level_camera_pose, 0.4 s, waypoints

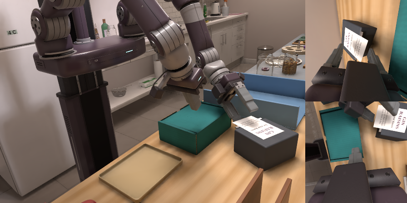R 95 284 630, 32 89 32, 73 -1 -68, 0. L 241 337 645, 34 61 -72, -27 79 55, 70. Base. Camera 1283, -4 39 92, 100 9 0
R524571407532589532573499432000 L560584411534561428473579555070 B500500500

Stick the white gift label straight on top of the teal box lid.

R524571408532589532573499432003 L561585410534561428474579555070
